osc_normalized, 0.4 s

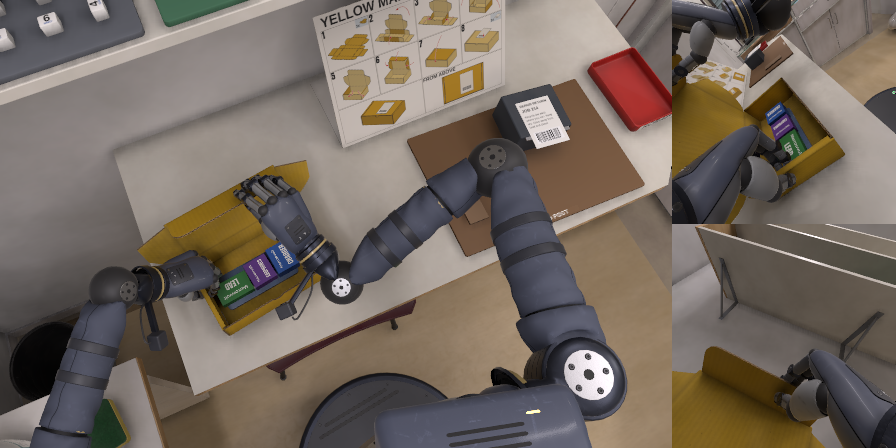R 569 34 1104, 90 30 -32, 32 2 95, 0, tips 16 42 123, 21 54 126, 4 54 124, -13 53 121, -27 55 109. L 509 176 924, 1 0 -100, -4 100 0, 4, tips 15 -35 124, 23 -53 126, 4 -54 125, -13 -54 122, -28 -52 110. Base. Camera 173 81 1945, 31 -18 -94, -49 -87 0

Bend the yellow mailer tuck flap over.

[0.054, 0.008, -0.117, 0.028, -0.489, 0.025, 1.00, 0.000, 0.000, 0.000, 0.000, 0.000, 0.000, 0.000, 0.000, 0.000, 0.000, 0.000, 0.000, 0.000, 0.000, 0.000, -0.002, -0.002, 0.004, 0.000, 0.000, 0.000, 1.00, 0.000, 0.000, 0.000, 0.000, 0.000, 0.000, 0.000, 0.000, 0.000, 0.000, 0.006, -0.001, 0.000, 0.000, 0.000, 0.000, 0.000, 0.000]
